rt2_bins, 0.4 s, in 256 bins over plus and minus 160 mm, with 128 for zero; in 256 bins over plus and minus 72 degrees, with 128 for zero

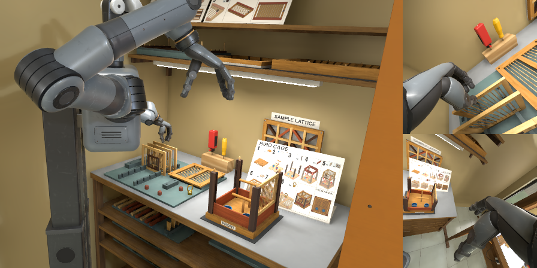R 301 -242 1441, 0 0 -100, 100 0 0, 96, tips 17 -13 122, 29 106 123, 6 107 125, -18 107 121. L 297 664 1015, 5 4 -100, -77 -64 -6, 18, tips 17 -30 124, 25 -64 125, 6 -64 125, -13 -40 66. Camera 94 -1092 1588, 22 93 -29, 98 -21 6

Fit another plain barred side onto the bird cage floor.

0 128 128 128 128 128 128 0 128 128 128 128 128 128 128 128 128 128 128 128 128 128 111 128 128 128 209 128 128 128 128 128 128 128 128 128 128 128 128
